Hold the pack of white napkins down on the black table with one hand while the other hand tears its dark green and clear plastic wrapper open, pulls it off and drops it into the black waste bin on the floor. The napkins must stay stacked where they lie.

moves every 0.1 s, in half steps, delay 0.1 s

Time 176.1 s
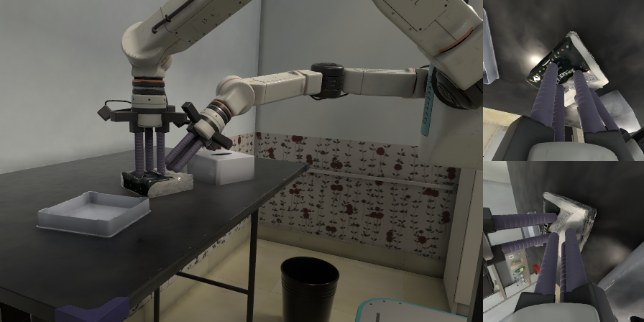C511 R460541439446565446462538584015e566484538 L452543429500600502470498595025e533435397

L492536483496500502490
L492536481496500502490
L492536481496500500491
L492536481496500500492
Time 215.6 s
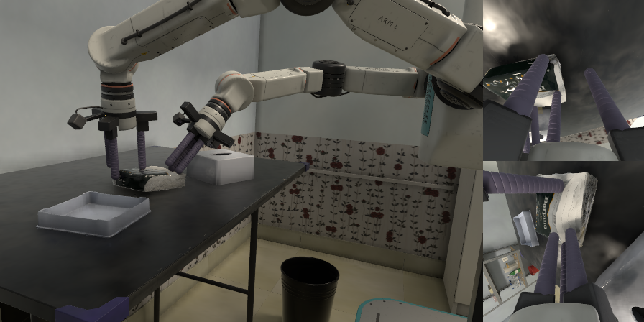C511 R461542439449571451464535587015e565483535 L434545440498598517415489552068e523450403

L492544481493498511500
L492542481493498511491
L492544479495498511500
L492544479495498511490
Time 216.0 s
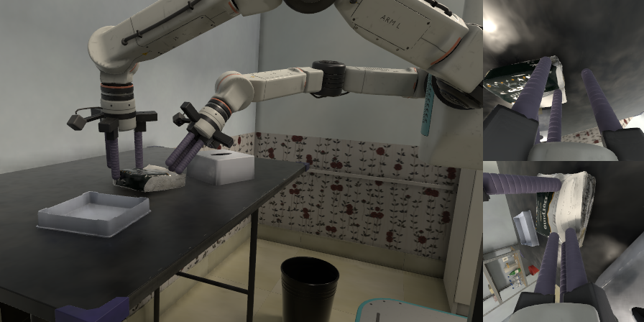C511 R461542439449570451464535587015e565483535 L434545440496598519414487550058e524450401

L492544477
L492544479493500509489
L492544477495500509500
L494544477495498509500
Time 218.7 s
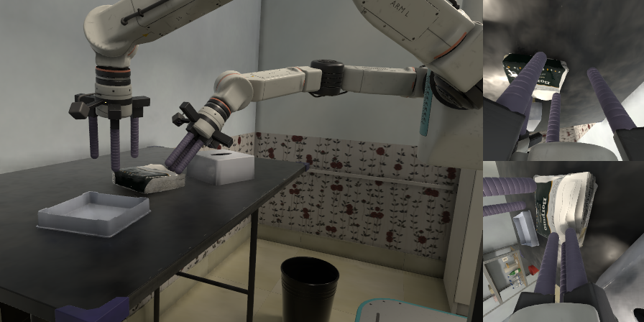C511 R461542438450571451464535587015e565482535 L433537430493598518401491509079e529442398

L504498481495466494500
R504514500 L504500483497466494505
R504502500 L504500481497466492500
R502486500 L502500482495466492506
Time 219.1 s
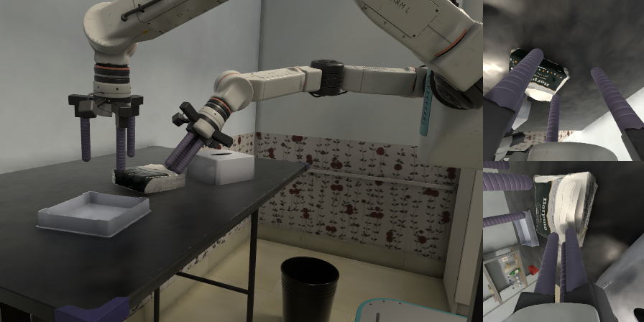C511 R461542439450571451464535587015e565482535 L434537426494599514402496482090e529441400

R502476500 L504500481495466492500
R504472504502500500518 L506498483497466494505
R501480512504498498500 L506496483497466494500
R498490522505494493500 L506498483495468494506
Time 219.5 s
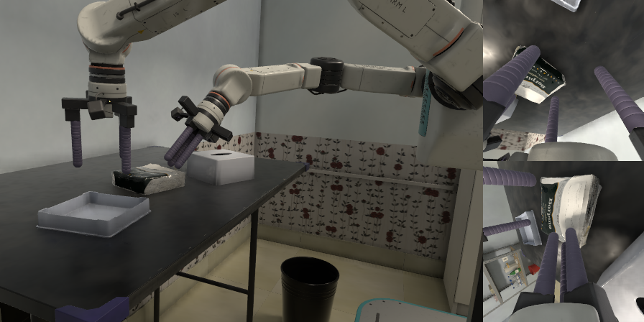C511 R461538439451572452465534587016e565479535 L434538421496599510410501457101e529440402

R497498526507492491500 L505502485495468492500
R495498529507492493500 L507502485495466492506e488520505
R497498526507492493500 L507502485497466494500
R498500524507492493500 L506500483497466494500
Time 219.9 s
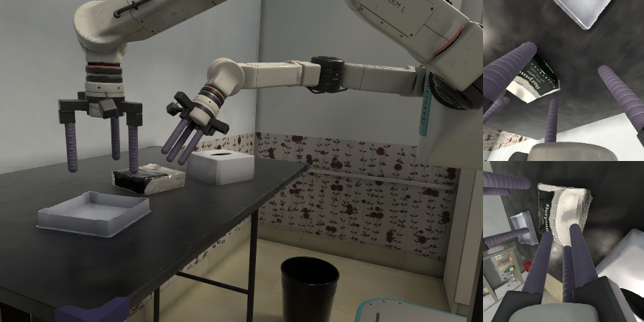C511 R459537445458577453462532587034e565479533 L435538418500600506424504435113e528441402

R501508514 L507502485495466492500
R503520506 L505506489495468494500
R502524504 L503526494498482496500e485532493
R502520502 L504542498500494498500
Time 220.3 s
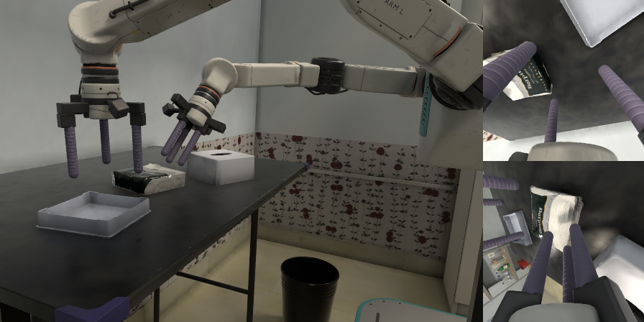C511 R459540447461580454460530586034e565481532 L435540415503600504442505419113e526444403

R502514500 L504542498
R504510500 L504528500
L504516502
L502510502
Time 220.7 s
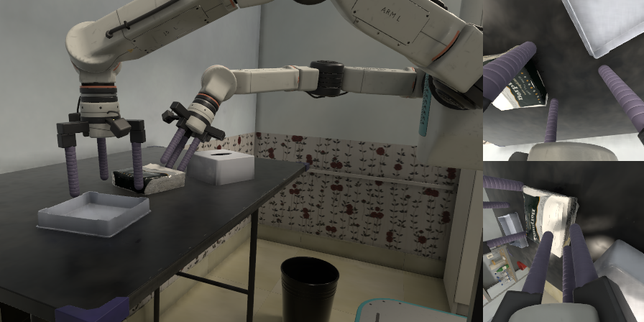C511 R459544447461580454460530586034e565483532 L435548415504600504443505418113e525448402

L502506502
hold
hold
R504498502
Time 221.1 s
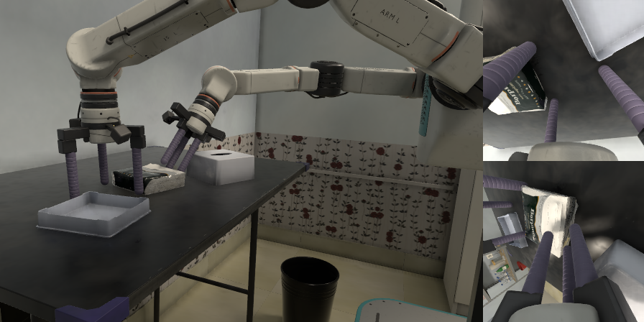C511 R459544447461580454460530586034e565483532 L435550415503600504443505418113e524448402

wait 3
R502500502
hold
R504498500
hold
hold
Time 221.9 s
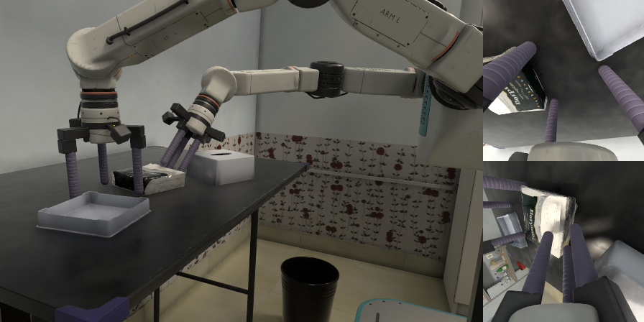C511 R459544447461580454460530586034e565483532 L435550415503600504443505418113e524448402

R502496498 L507496505
R499496494 L509496509500500500497
R497498492 L511498511
R497498492 L511498511500500500495
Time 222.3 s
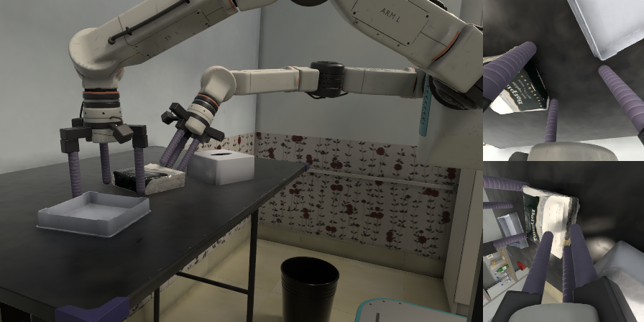C511 R458544446461580454460530586034e565484529 L436550416504600504443505418109e525447402

R497498490 L511498513
R497496492 L512498515500500500495
R497498492 L512498515
R497498490 L512498515500500500492
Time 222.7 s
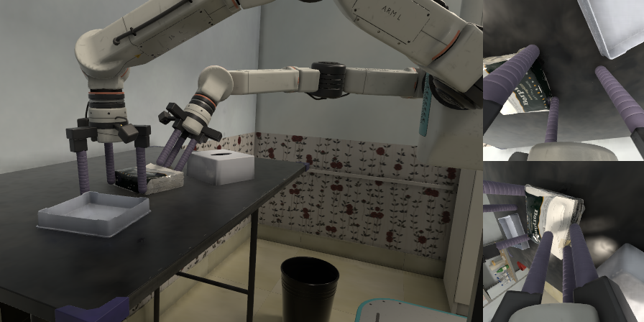C511 R457544445461580454460530587034e565484526 L437550418503600503443505418102e525446403

L514498517
L512498517502500500492
L512498517
L510498515502498498492
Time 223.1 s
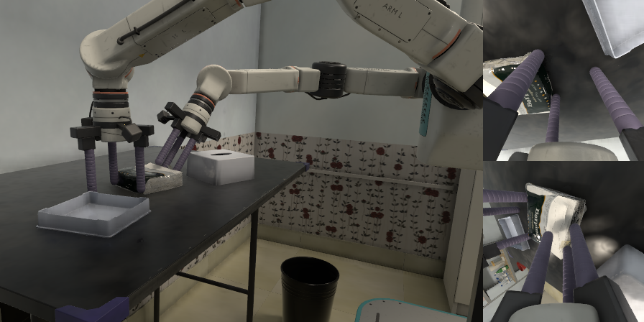C511 R456544445461580455460530587034e565484525 L438550419502600503442504419086e526445403

L512500517
L510500517504498500492
L512498517
L510498517502498498493
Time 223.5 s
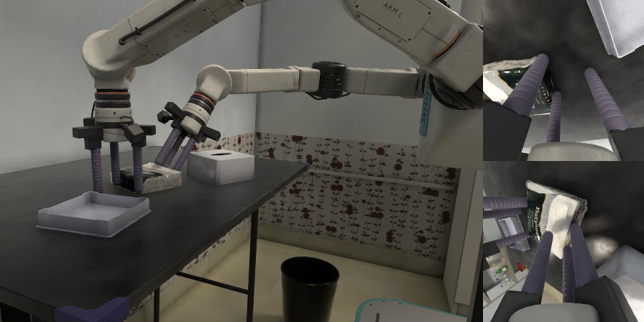C511 R456544445461580455461530587034e565484525 L439550419502600503442504419070e526444402

L510498517502498498500
L508498517
hold
hold
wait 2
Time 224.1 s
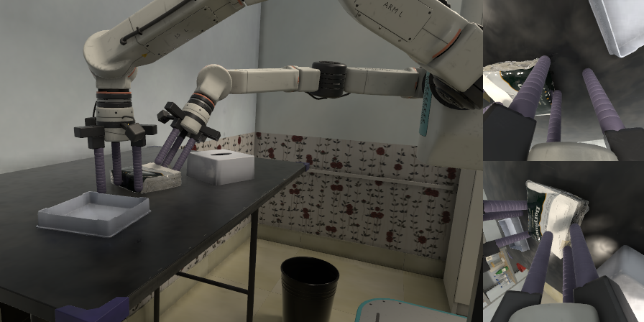C511 R456544445461580455461529587034e565484525 L439550420503600503442504419062e526444403

hold
L508498517504502500497
L510498519504504500494
R507500485 L510498519502506498500
R508500483 L510498519502508498494
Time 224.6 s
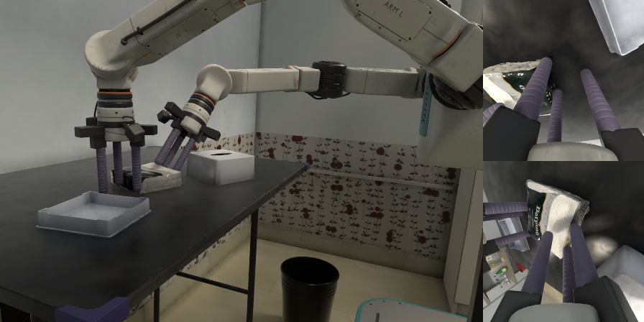C511 R456544445461580455461529587034e565484525 L440550420503600502438503421057e526444403

R512500481 L514498519504510498500
R516500480 L518498516504508498493
R518502478 L522498514
R520502476 L521498512504500500496
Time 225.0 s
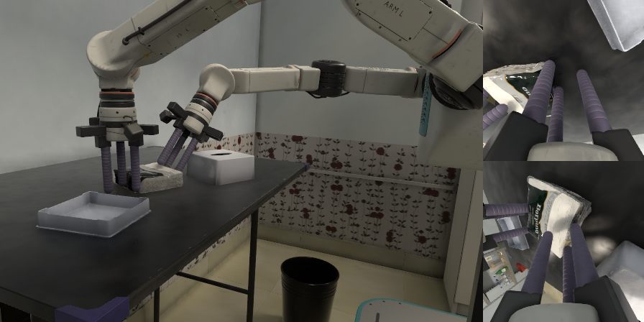C511 R458544445460581456461529588035e565483528 L441550421503600502434504425044e527443402

R521500474 L523500510
R521500474 L527498509504500498497
R519500474 L527498509
R519500474 L523498510
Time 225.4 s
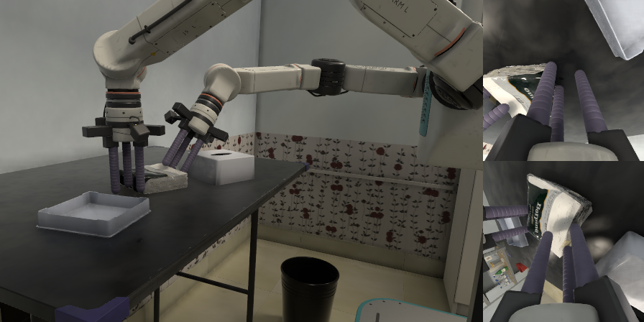C511 R461544443460581456462529588035e565481530 L445550419503600502433503426038e529440399

R519500474 L521498512
R516500476 L519498512
R514502478 L517498512
R510502479 L516498514504498498497
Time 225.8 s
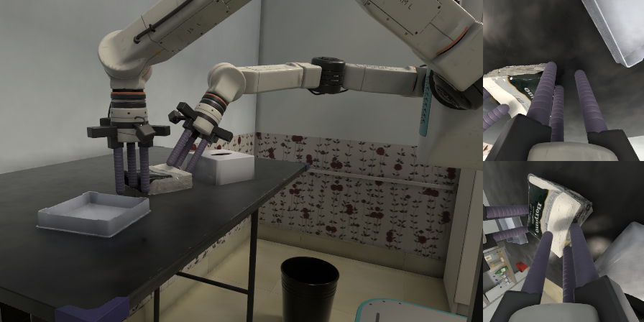C511 R464543442460581456462529588035e565480532 L447550418503600502433503426038e530438398

hold
hold
hold
hold
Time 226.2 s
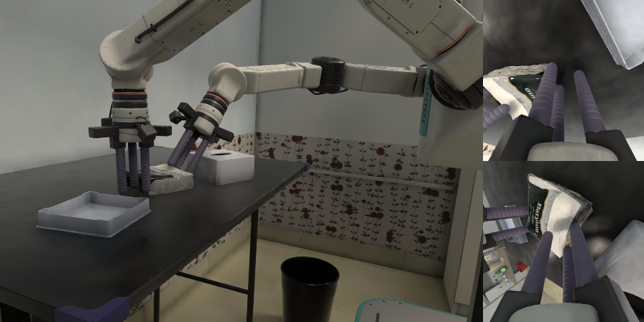C511 R464543442460581456462529588035e565480532 L447550418503600502433504426035e531438398

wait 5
R507500489496496500503 L503498508504498498506
R508500495 L496498500
R506492497 L494490497e493510507
R504480500 L495476494
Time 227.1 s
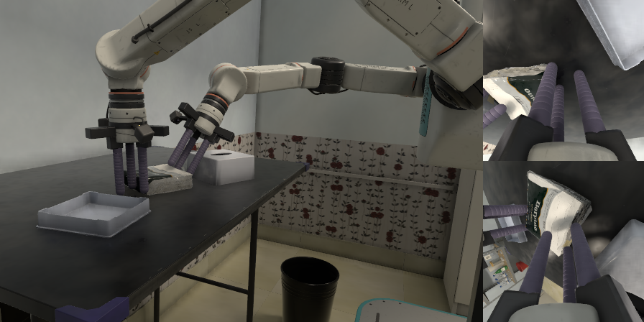C511 R464543442461580455461529587038e565480533 L446549417504600503433505425041e530439398

R504466500 L500454498
R506460497498498502477 L500440502500502502508
R507472493496506504500 L499456514500514502500
R509490487494514505500 L497482526500528500508
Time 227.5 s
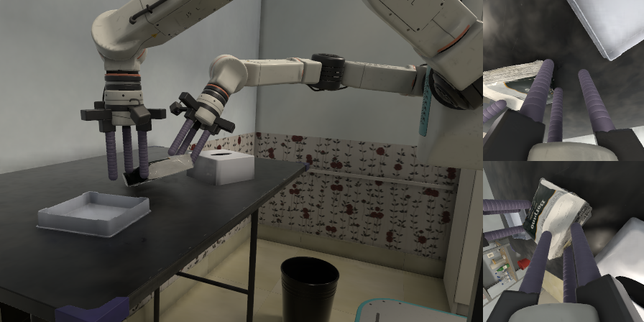C511 R465537442459579455462530588028e566477535 L445540417503600503430504429049e532435398

R508498483494516505500e502486496 L493498533500536500500
R508498477493516507500 L494498539502536500508
R509496473493516507500 L498496540502534500500
R509498473493516507500 L500496542502534500508
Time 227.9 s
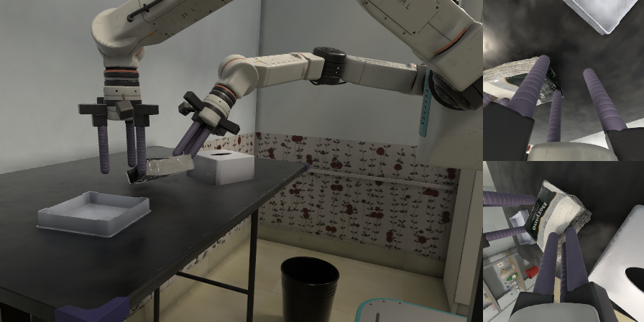C511 R466537440450577459474532591017e566472535 L442540422503600500413503451065e530438401

R506508475 L501496546504534500500
R502518480 L503498548504532498508
R498520484 L503500550504530498500
R498516484 L503498548504530498507
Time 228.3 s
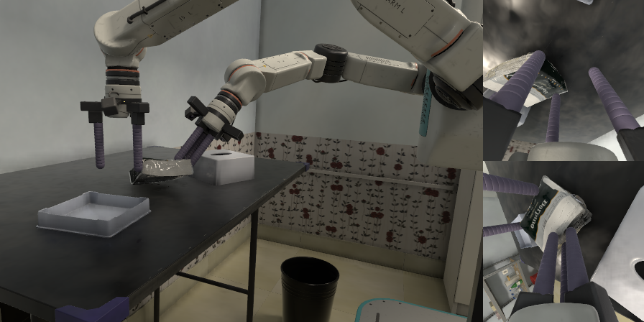C511 R467541439448576461478532592017e566472534 L440539428502600499402502479082e528440404

R498510484494496505497 L505498548504530498500
R499506486 L503500546504528498508
R499502488496496504500 L502502544504528498500
R499502488 L502504544506530497507
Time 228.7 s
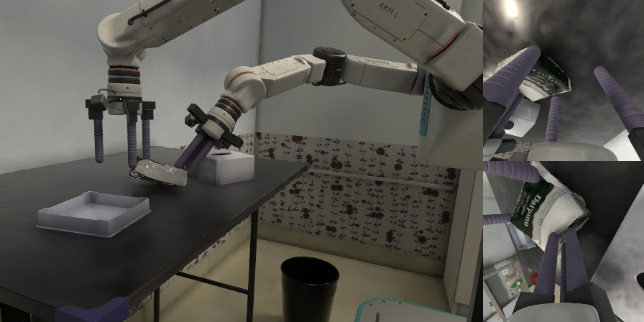C511 R467544438448576461478533592016e566474534 L438539435502600497400502507099e527442408

L502502542506530497500
R497496492 L504502540504528498507e489518525
L502502540504530500500e491516525
L502502538504530500500
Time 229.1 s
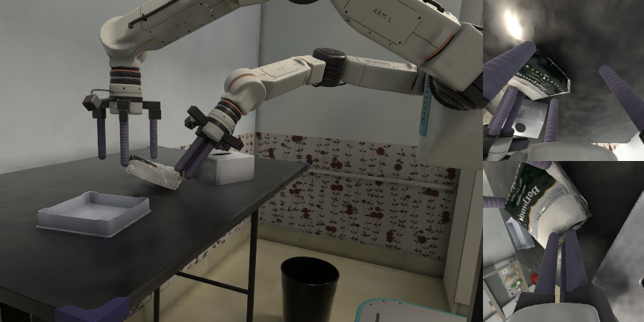C511 R467545438448575460478533592015e566474534 L436539442501600497406502534114e525444412

L502502536502530500500
L499506534502530500500
L502526522502516498500
L507528509502502498500
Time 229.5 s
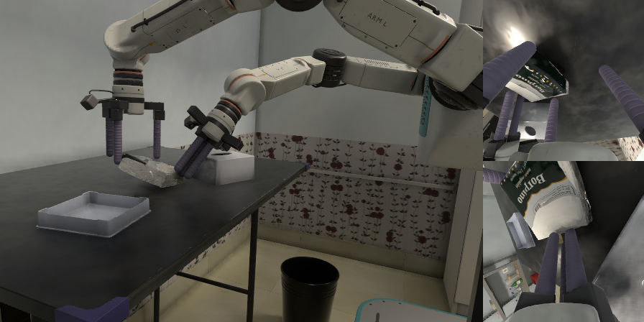C511 R467544437447575459477533591014e566475534 L435541448500600497415502553114e524447415

hold
L508500503
R504496502500500500500 L504496502500500500500
hold
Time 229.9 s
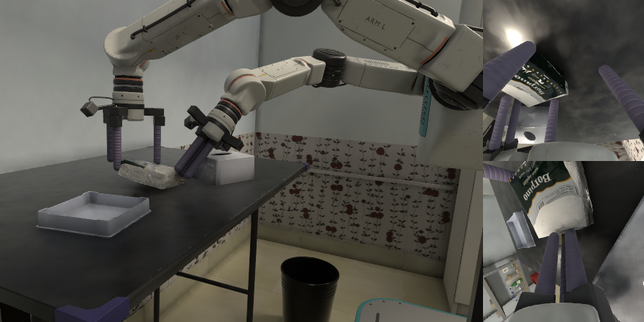C511 R467544437448575460477533591014e566474534 L435542448500600497416501554114e523448415

hold
hold
hold
R502498500500500502504 L504500502506498499500
L504502502512498499500
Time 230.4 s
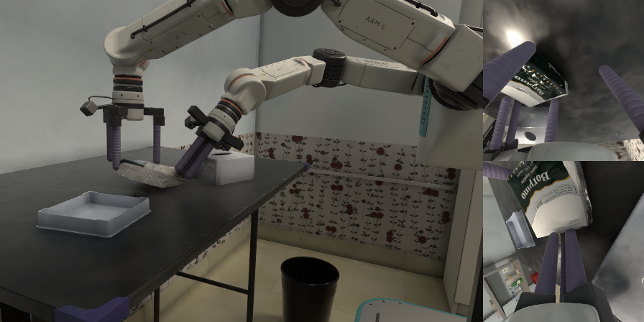C511 R467544437448575460477533592014e566474534 L435542448499600499416500555114e523448415

R502496500 L504502502514498499500
R504496500 L502502504514498499500
R506498501 L502502504514498499500
R508498501 L502502502516498498500
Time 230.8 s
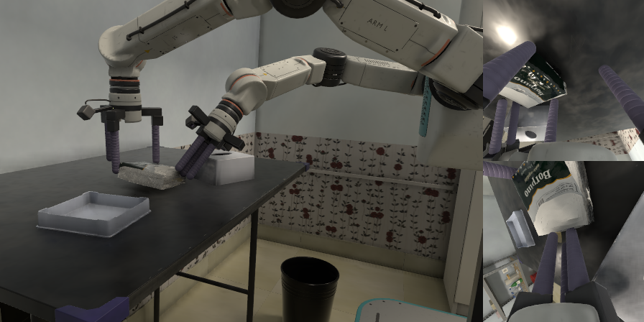C511 R468544437448575460477533592018e566474534 L434543448500600509416495554114e523450409

R510496499 L502500502516498498500
R510492499 L502500502512498499500
R510488501 L498498502508500499500
R512480501 L494498505
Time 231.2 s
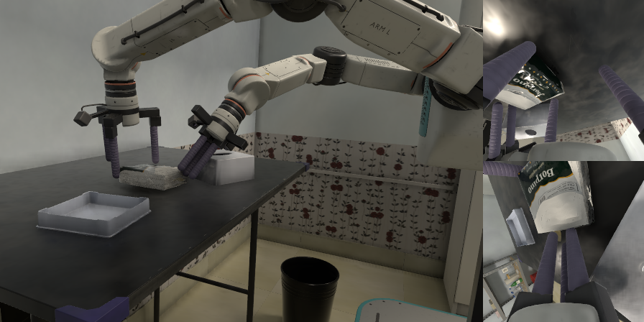C511 R470543436447575460477533592018e566472535 L434544448501598518416491553114e523452405

R510470499
R508462499 L502498502
R506464499
R504470500
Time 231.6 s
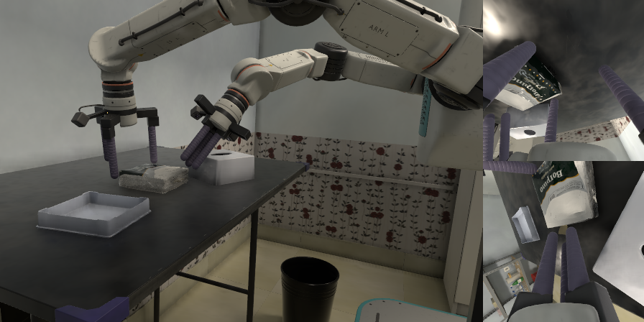C511 R471536436447575460477533592018e567468536 L433544449501598518416491553114e522453406

R502482502
R502492502
hold
R504498500
hold
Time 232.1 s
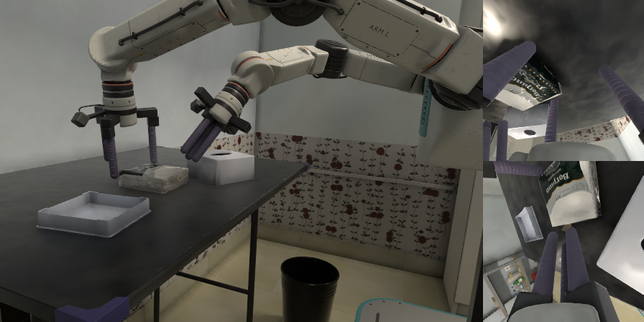C511 R471534436447575460477533592018e567467536 L433544449501598518416491553114e522453406

hold
hold
L504496500
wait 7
L500480502
L498466502
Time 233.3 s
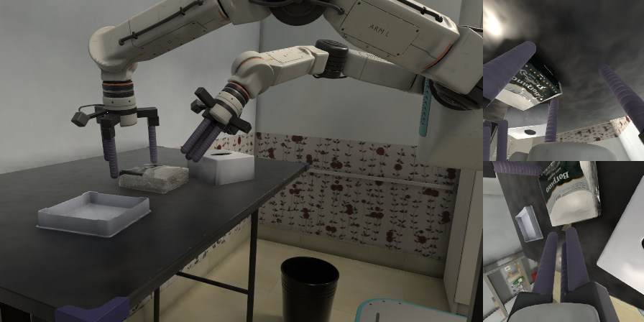C511 R471535436447575460477533592018e567468536 L433542449502598518416491553114e522452406

L498464502
L506470499498498500477
L517482492494492501500
L531494487490484501460
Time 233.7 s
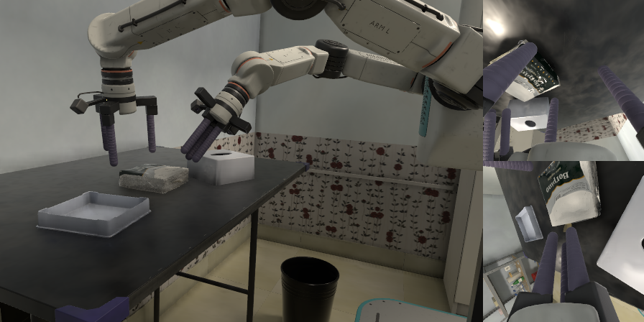C511 R471534436447575460477533591018e567467536 L434537448501599516414492551090e524449406

L536500482488480499475
L536500482488482499472
L537500484488482499500
L538500482488480499500e513472509
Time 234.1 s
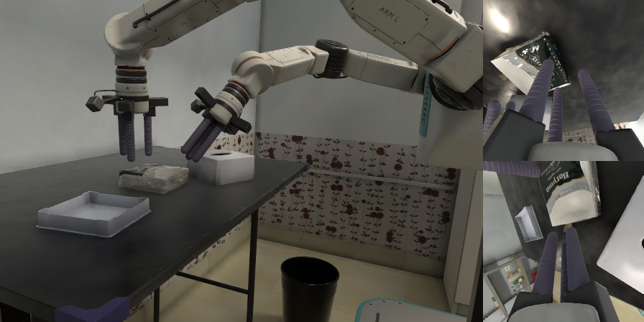C511 R471534436447575460477533591018e567468536 L441537444499600508408496538046e528441403

L538500482488482499500
L535502484488482499500
L521510490
L510518497
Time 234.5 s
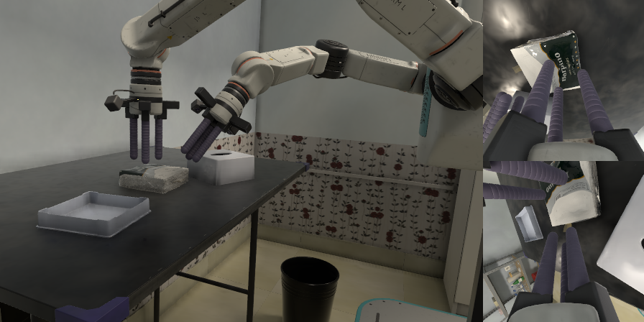C511 R471534436447575460477533591018e567468536 L447539441499600500404499527046e531436404

L504522500498500498500
L502518502
L502512502500500500500
L504512500
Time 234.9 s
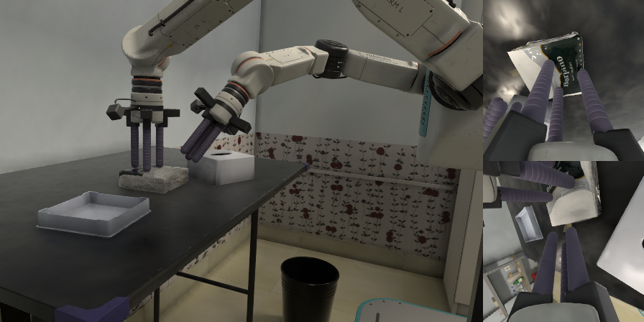C511 R471534436447575460477533591018e567468536 L447543441500600499404500527046e530437404

L504512498500492500500
L504510496500484500500
L505510491500478500500
L509510489500474500500
